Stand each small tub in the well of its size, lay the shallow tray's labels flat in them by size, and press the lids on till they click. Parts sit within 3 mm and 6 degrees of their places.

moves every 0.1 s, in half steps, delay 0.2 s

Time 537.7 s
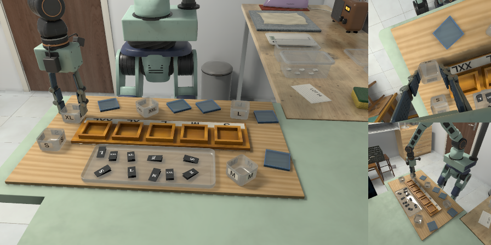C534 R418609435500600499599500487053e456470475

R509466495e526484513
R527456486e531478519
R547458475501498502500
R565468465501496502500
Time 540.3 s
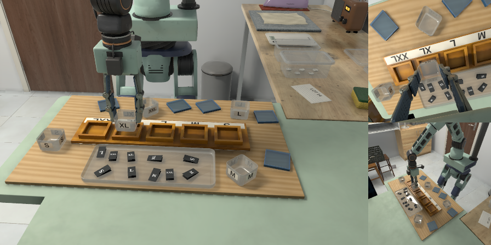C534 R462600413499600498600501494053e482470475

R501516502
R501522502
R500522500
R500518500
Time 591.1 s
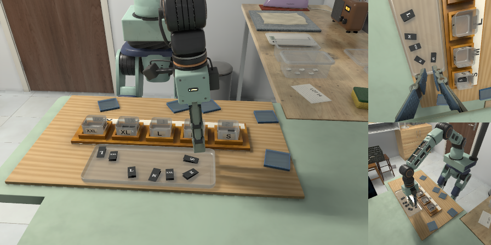C534 R506599381509600500488501599019e489492460

R490526488498450507500
R497514497498476504500
hold
hold
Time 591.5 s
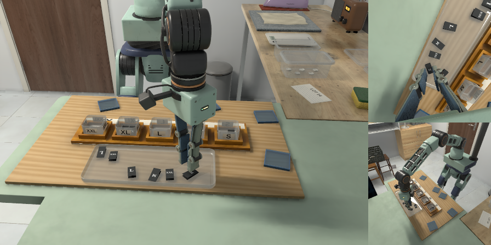C534 R501606375501600500437500578019e487502455

R500498500
R500502500500500500506
R502514499
R504528499
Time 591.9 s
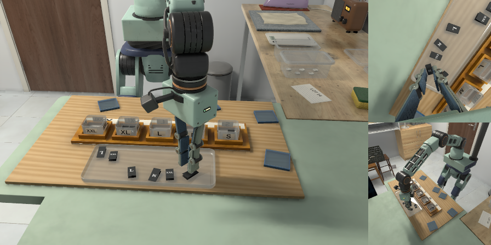C534 R501606375500600500434500576019e488503455

R504526499
R502518499
hold
hold
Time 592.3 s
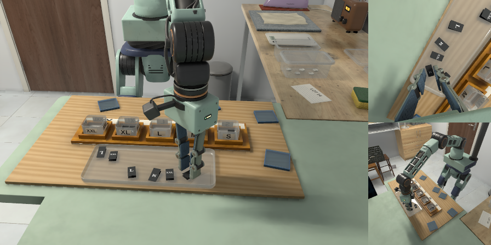C534 R502611375500600500434500575025e488505454

hold
hold
R500500500500500500485
hold
hold
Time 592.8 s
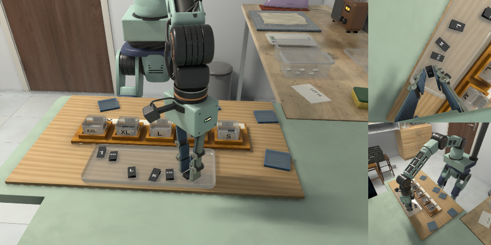C534 R502612375500600500434500575025e488506454

hold
hold
hold
R500494500
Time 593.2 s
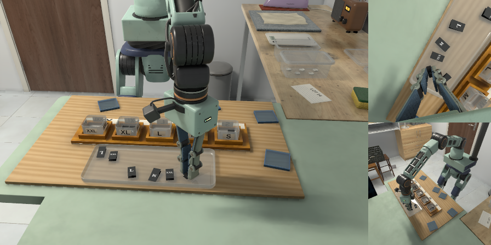C534 R502612375500600500434500575012e488506454

R500480500
R500464503500520497500
R501454507499552493500
R500450516501578489500
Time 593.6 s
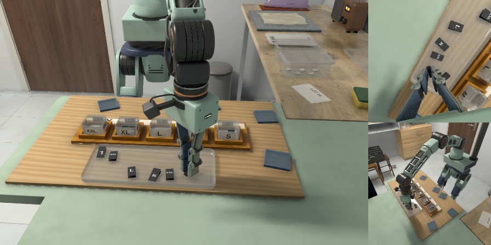C534 R502609375500600500436500576011e488505454

R503448529504592483500
R501454543509598482500e498432535
R502466556512598483500
R505480563514598483500
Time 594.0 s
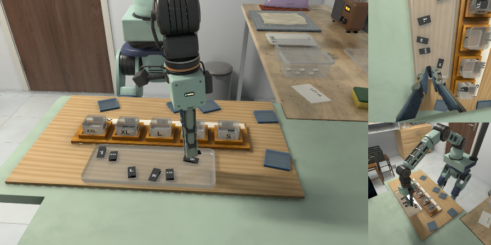C534 R502598379510599498491502600011e486493459

R503490567517600483500
R503496567522598482500
R505500566524596483500
R504506564527594483500e502470527
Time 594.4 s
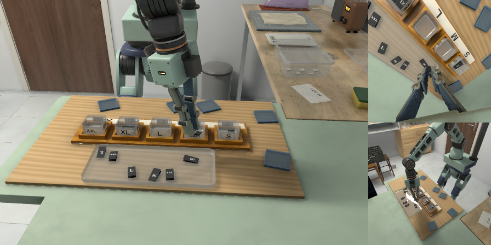C534 R503594395524597497568486572011e486477470

R504510564530594480500e503476523
R505514553527580483500e499484514
R502518534521558488500
R500516516513532494500
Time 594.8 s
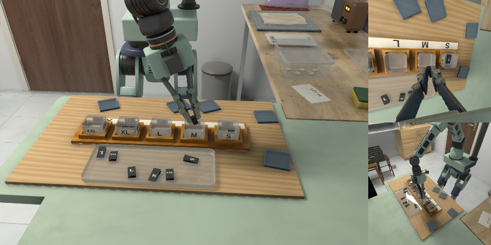C534 R503596408534594497593467516011e486472474

R499510506507512496500
hold
hold
hold
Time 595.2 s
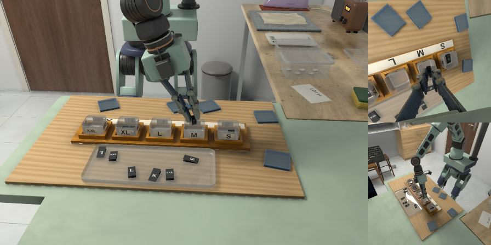C534 R503598411537593497592462493011e485471474

R507518499
R514534499
R514532499
R510518500
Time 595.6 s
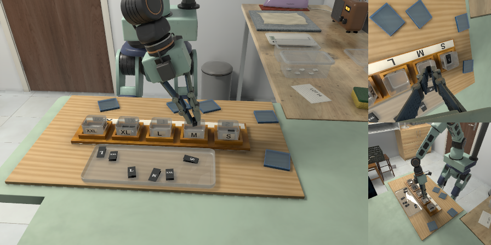C534 R504601411537593497592463493011e485472474

R504508502
hold
hold
hold
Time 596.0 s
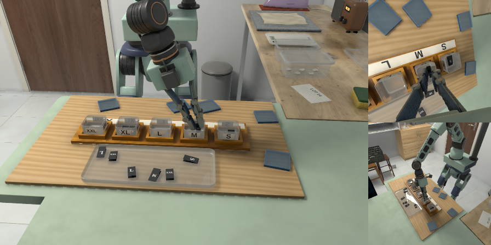C534 R506605411537593497592463493011e486475471

R500500500498502501507
hold
R500500500500500500500
hold
R494488499
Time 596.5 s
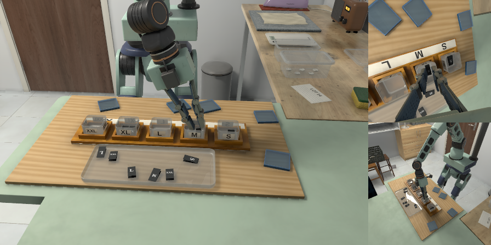C534 R506605411537593496593463493018e486474472

R484464500
R476454493507516502500
R472464482518544506500
R470480470526566507500
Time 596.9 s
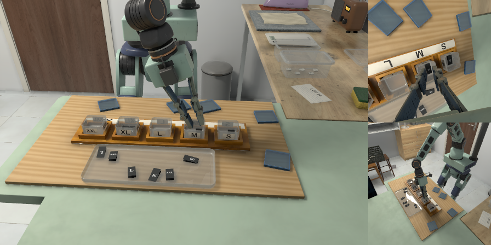C534 R503600411537593497593463491018e486471474

R462490464529580507500e534524488
R456494459529588510500
R457498457529588510500
R457500457526588510500
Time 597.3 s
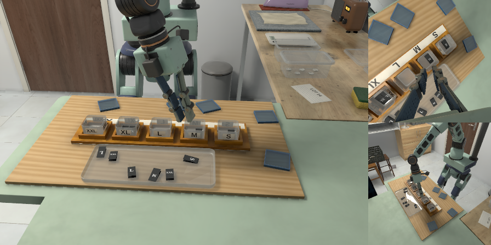C534 R496595404530595497576474440018e492476473

R455500457524592511500
R457500457520592512500
R456502456517594512500
R456506456516592510500
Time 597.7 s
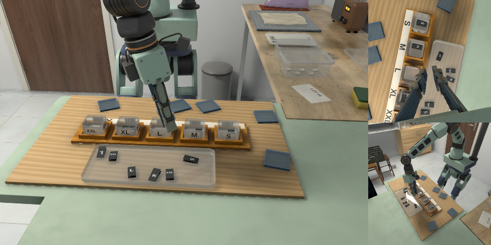C534 R487595394521598499522494403018e496484467

R456508459515592511500e511554473
R457512460512592511500e510556474
R460518460509594511500e503558472
R462526464507592512500
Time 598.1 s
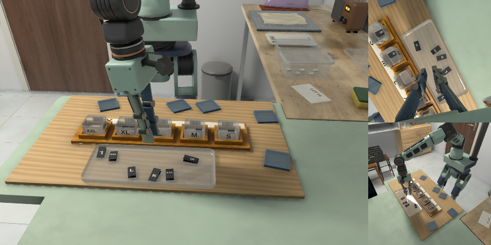C534 R477596385511599500453505412018e498496461

R468538467506594513500
R477540478503582510500
R487532487501558507500
R495520497499536506500
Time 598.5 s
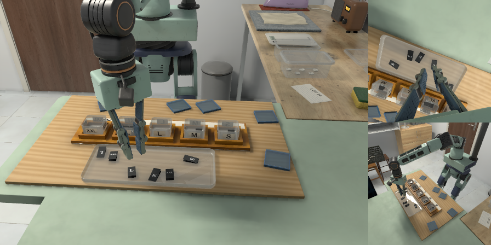C534 R470603377502600500408502461018e498509456

R500510500
hold
hold
hold
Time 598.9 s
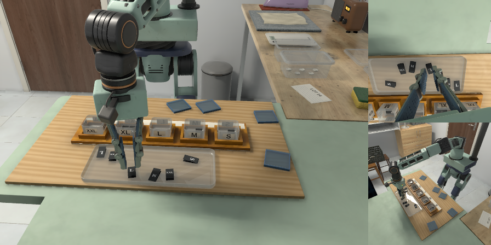C534 R469607377500600500401500483018e498511455

R500514500500500500507
R500528500
R500530500
R502518499
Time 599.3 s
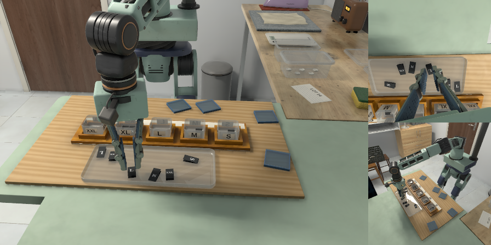C534 R469608377500600500401500483020e498512455

R502506499
R500502500
hold
hold
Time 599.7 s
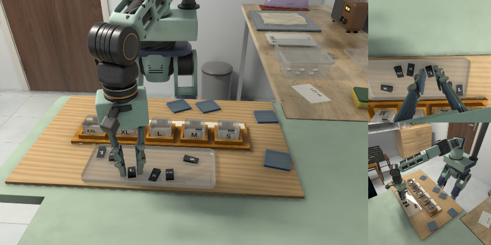C534 R469612376500600500401500483025e498514454

R500500500498500501484
hold
R501500502500500500500
R500500500
hold
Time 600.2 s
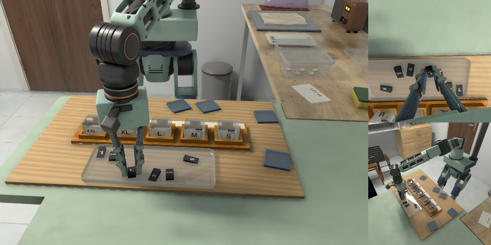C534 R469612376499600499402499483017e499514455

hold
R500498500
R500486500
R500472500499494498500
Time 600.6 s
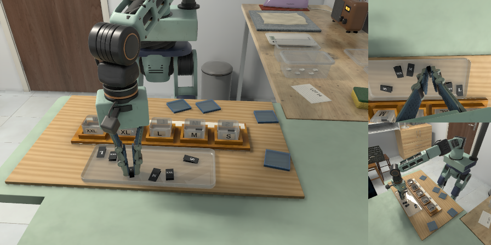C534 R469612376499600500401499483011e498514455

R501464504499468496500e498474507
R502464509499440493500e492470506
R507462515497420490500
R509464526495412488500
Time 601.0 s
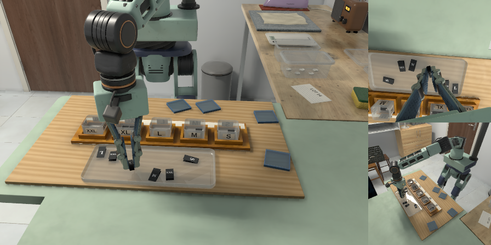C534 R469605377502600499408502460011e498508456

R512470534493408488500
R515478540490408488500
R517484546488406489500e489444524
R517488546487408490500e489450524
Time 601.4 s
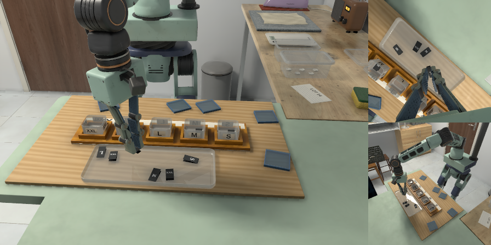C534 R472598384512599498455504411011e495495460

R518494544484406490500e481450524
R515496547481408490500e472452523
R517498549478408489500e468454524
R517498546478410489500e467460522
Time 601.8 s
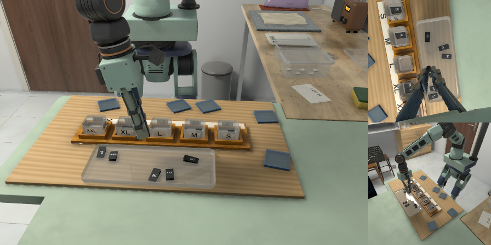C534 R475597394521598497522493403011e491484466

R517500546477410491500
R515502547474410490500
R515502547471410490500
R516502541471416490500
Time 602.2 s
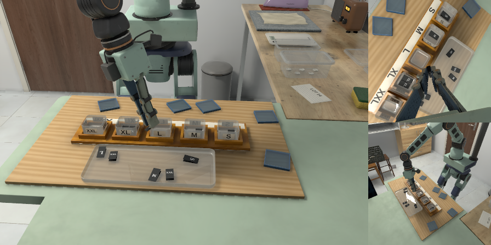C534 R478597403529596497572476434011e485477469

R514506533476432493500
R508508522483456496500
R503506510493480498500
R500502503497494500500
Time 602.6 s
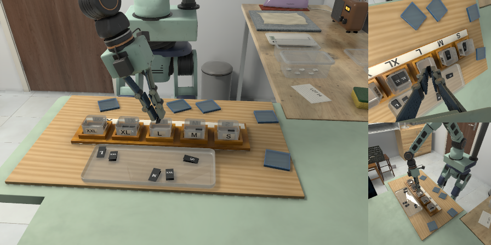C534 R481598412537593497592463490011e475471473

hold
hold
R507518499
R513534500
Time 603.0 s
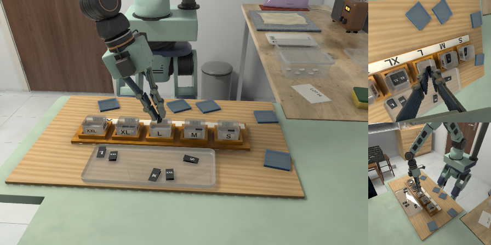C534 R481598412537593496593463493011e475471474

R513534500
R508520501e508512488
R506510501
hold
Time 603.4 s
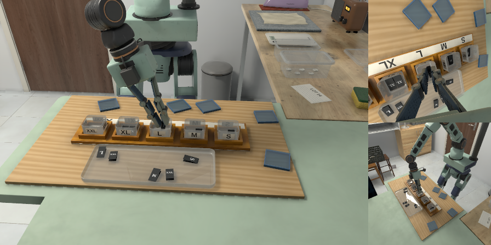C534 R484604412537593497593463493011e476474471

hold
hold
R500500500500500500508
hold
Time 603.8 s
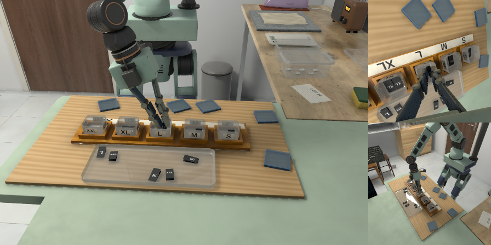C534 R484605412537593497593463493011e476474470

hold
hold
R493486501
R483462501
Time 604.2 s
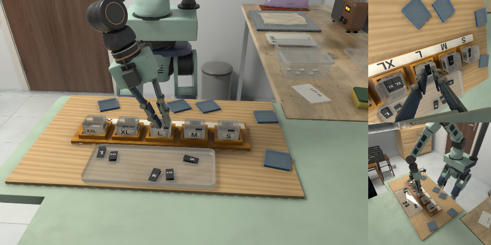C534 R484605412537593497593463493018e476474470

R492454491495486504500
R517466470487460513500
R540482451481436521500
R550494441479422525500
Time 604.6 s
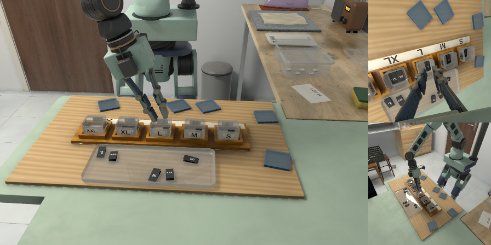C534 R483597410534594497594467507019e477471474

R552500437482418525500
R553506436485416525500e554544474
R550520438487416526500e553554470
R545538445491414523500e547564466
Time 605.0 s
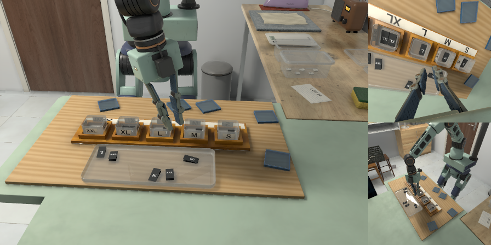C534 R495596397517599499576488564019e487478469

R532546461494426521500e536558471
R516542479497446515500
R505526493498472507500
R500512500497490503500
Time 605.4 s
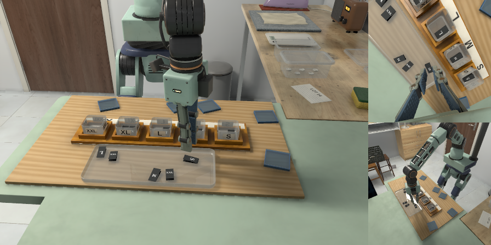C534 R502605388501600501532499595019e495490463

hold
R498500501500500500500
hold
R500500500
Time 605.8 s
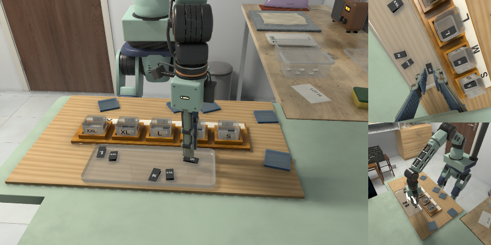C534 R502606388500600500527500596019e496491463

R500508500500500500506
R500522500
R499530498
R500524500
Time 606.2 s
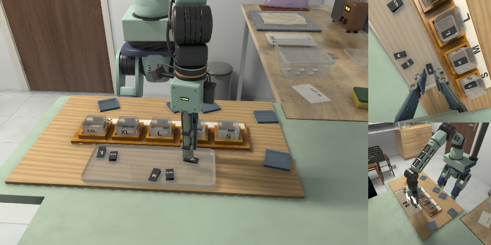C534 R502608388500600500527500596025e496492462

R500512500
hold
R500502500
hold
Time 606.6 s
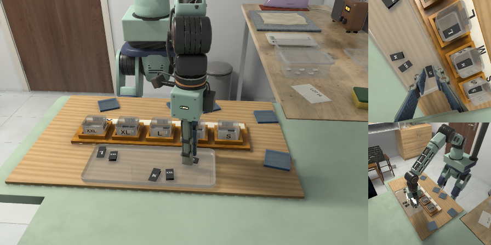C534 R502612388500600500527500596025e496494461

hold
R500500500500500500485
hold
hold
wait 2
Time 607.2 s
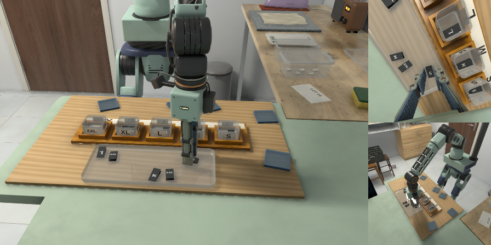C534 R502612388500600500527500596019e496494461

hold
R500492500
R500480500
R503460503500516503497
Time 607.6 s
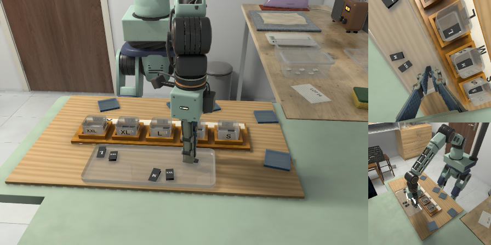C534 R502612388500600500527500596012e496494461

R509440508499544511500
R526434520498566520500
R549440535496580524500
R566458546492584525496e600498555
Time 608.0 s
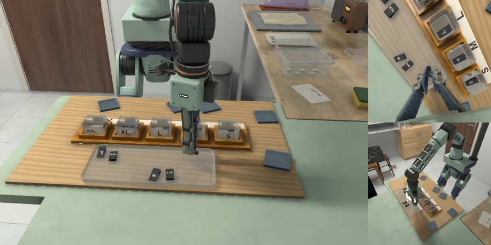C534 R503604389497600500541502591010e498490465

R576478554487586526508
R577496556484584528500
R578506557482584528500
R568514548481572524500
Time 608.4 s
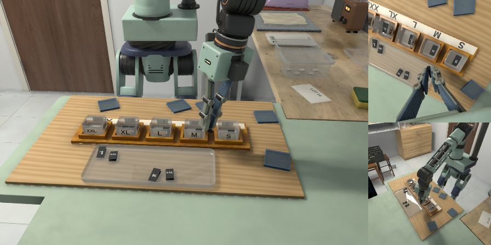C534 R515594398480598501585517550009e518488476

R543520530483552517500
R520520515489532509500
hold
hold
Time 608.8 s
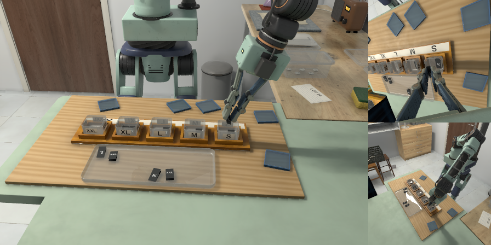C534 R530597409463593502593537496011e534498485

R500500500
hold
R496510501
R490528503
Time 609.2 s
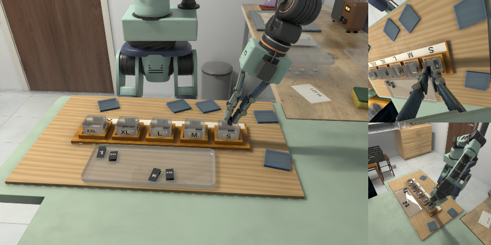C534 R530598409463593502593537493011e534499485

R487534503
R490526500
R493516501
hold
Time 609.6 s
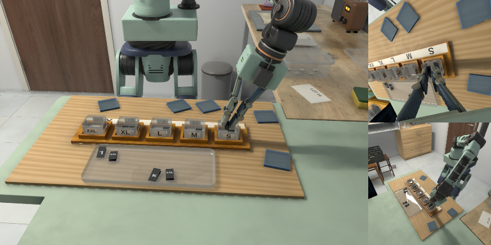C534 R528603409463593502593537493011e535500484

hold
hold
R500498500500500500510
R500500500500500500508
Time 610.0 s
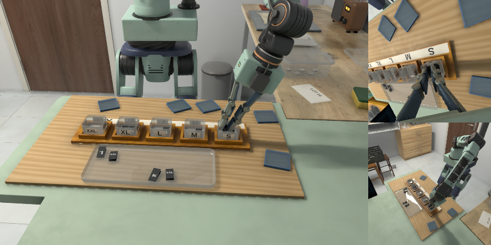C534 R527605409463593502593537493011e535501484

hold
hold
R504488499
R514462499
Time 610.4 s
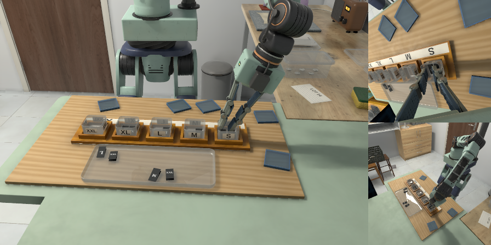C534 R527605409463593502593537493018e535501484

R509452492494516499500
R490464482483546496500e497496500
R470482470474570493500e494500492
R460490463470584491500e487502485
